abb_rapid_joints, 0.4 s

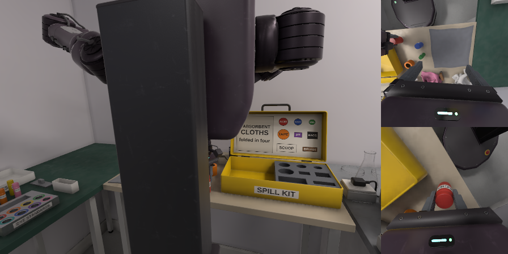R joints 88 -2 -124 98 -57 -7 133, 332 33 50, 0 -1 -100, -82 58 -1, 41. L joints 143 59 -139 117 -78 21 124, 419 312 311, 0 0 -100, 26 97 0, 110. Torso joints 816. Base. Camera -410 -133 450, 94 27 -22, 27 -96 -5
T_ROB_R: MoveAbsJ [87.5,-1.5,-123.9,98.0,-57.2,-7.3,133.4], vmax, fine, tool0;
T_ROB_R: g_MoveTo 40.6;
T_ROB_L: MoveAbsJ [143.1,59.5,-139.1,117.2,-78.3,20.9,124.0], vmax, fine, tool0;
T_ROB_L: g_MoveTo 110.0;
Set_torso [816.1];
Set_base [0.0,0.0,0.0];

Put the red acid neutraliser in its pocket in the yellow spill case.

T_ROB_R: MoveAbsJ [96.5,2.8,-117.0,107.1,-62.6,-1.7,138.1], vmax, fine, tool0;
T_ROB_R: g_MoveTo 33.0;
T_ROB_L: MoveAbsJ [143.2,59.4,-139.5,117.3,-77.9,20.8,124.1], vmax, fine, tool0;
Set_torso [817.5];
